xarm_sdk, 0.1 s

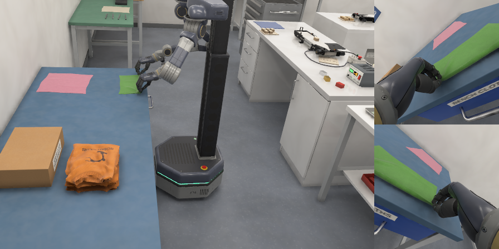R 358 -141 823, 34 0 -94, 94 -1 34, 0, tips 15 46 122, 22 56 125, 4 56 125, -13 55 122, -28 57 109. L 358 105 823, 34 0 -94, -94 1 -34, 0, tips 17 -44 123, 23 -57 126, 4 -54 124, -12 -54 122, -28 -56 109. Base. Camera 432 1989 1727, -17 -84 -52, -99 15 7
right.set_servo_cartesian([358.4, -140.6, 823.4, 159.9, -0.3, 89.7])
right.set_gripper_position(0)
right.move_thumb(14.7, 45.5, 121.7)
right.move_index(22.0, 56.1, 125.3)
right.move_middle(4.0, 55.5, 124.6)
right.move_ring(-13.0, 55.0, 121.7)
right.move_little(-27.7, 56.5, 109.2)
left.set_servo_cartesian([358.3, 105.4, 822.6, -159.8, 0.3, -90.4])
left.set_gripper_position(0)
left.move_thumb(16.7, -43.6, 122.5)
left.move_index(22.8, -56.7, 125.9)
left.move_middle(4.0, -53.9, 124.1)
left.move_ring(-12.4, -54.3, 121.8)
left.move_little(-27.6, -55.7, 109.4)
base.move(0.0, 0.0, 0.0)

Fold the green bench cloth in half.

right.set_servo_cartesian([358.1, -140.8, 823.4, 159.8, -0.3, 89.7])
right.set_gripper_position(106)
right.move_thumb(14.7, 31.5, 124.7)
right.move_index(20.0, 60.1, 125.3)
right.move_middle(4.0, 60.5, 125.6)
right.move_ring(-13.0, 59.0, 121.8)
right.move_little(-27.7, 61.5, 109.2)
left.set_servo_cartesian([358.4, 105.8, 822.7, -159.8, 0.3, -90.5])
left.set_gripper_position(99)
left.move_thumb(14.8, -32.6, 124.5)
left.move_index(20.8, -59.7, 124.8)
left.move_middle(4.0, -60.9, 125.1)
left.move_ring(-12.4, -59.0, 121.9)
left.move_little(-27.6, -61.7, 109.4)
base.move(-0.2, -0.1, 0.0)
